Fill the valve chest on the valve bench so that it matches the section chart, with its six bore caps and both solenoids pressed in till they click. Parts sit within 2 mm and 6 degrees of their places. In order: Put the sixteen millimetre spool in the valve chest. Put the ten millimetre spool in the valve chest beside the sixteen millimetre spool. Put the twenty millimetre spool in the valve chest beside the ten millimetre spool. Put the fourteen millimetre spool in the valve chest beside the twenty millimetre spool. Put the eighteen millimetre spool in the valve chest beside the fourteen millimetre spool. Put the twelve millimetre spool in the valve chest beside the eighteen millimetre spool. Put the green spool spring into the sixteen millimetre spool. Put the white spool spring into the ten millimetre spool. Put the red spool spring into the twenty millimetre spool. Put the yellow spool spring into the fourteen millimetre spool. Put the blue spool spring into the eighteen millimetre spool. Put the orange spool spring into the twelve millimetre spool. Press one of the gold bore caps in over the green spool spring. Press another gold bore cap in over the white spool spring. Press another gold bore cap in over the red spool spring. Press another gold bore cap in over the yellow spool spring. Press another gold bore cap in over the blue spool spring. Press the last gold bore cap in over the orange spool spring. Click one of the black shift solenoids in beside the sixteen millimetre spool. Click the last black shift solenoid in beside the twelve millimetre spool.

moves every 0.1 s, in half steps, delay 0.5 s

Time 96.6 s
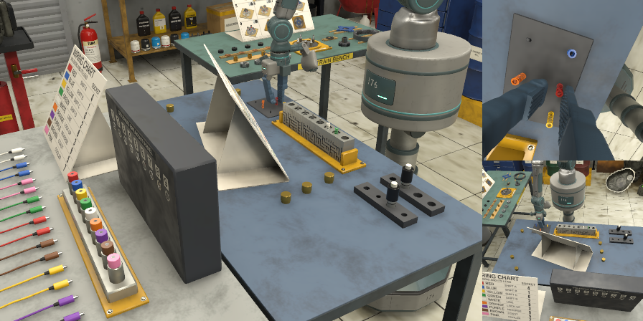C530 R530678659500600500588500547022e567526664

R502498499
hold
hold
hold
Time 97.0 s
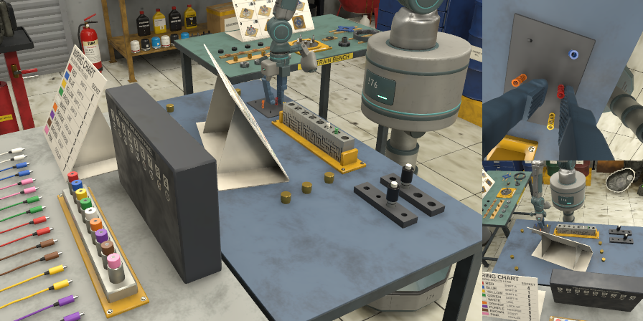C530 R530679659500600500588500547022e566526664

R503496501
R503486501
R502476499
R503472498
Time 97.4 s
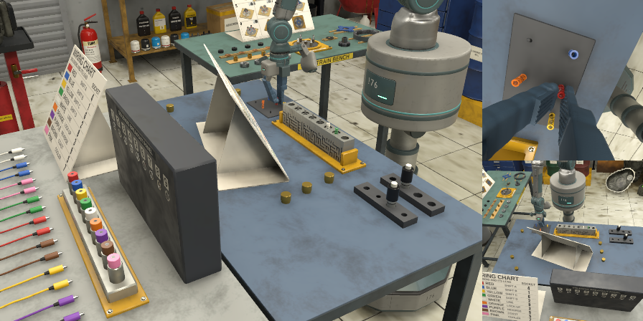C530 R530679659500600500588500547008e566527664

R503474498
R503482501
hold
hold
hold
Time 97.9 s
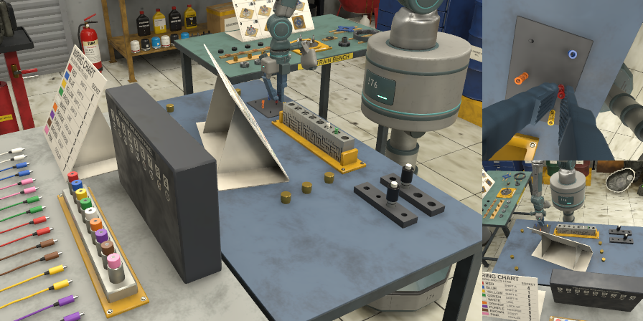C530 R530676659500600500588500547008e567525665

R506492487
R511484471
R520472447
R530464428
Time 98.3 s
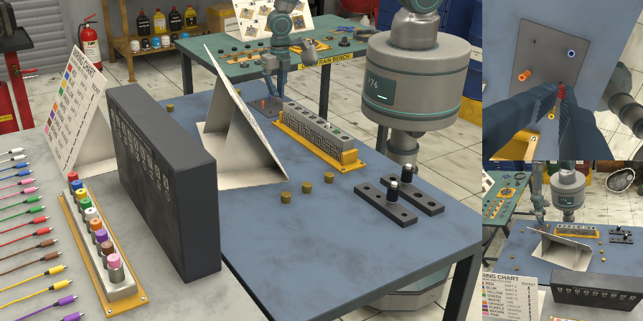C530 R530673659500600500588500547008e569522665

R534458414
R535454409
R534454407
R535458404499500498500
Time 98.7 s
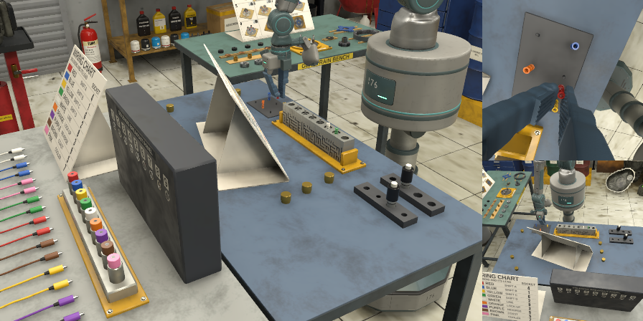C530 R531671655500600500588500547008e571521663

R536466401
R535474400
R538482400499500498500
R538484400
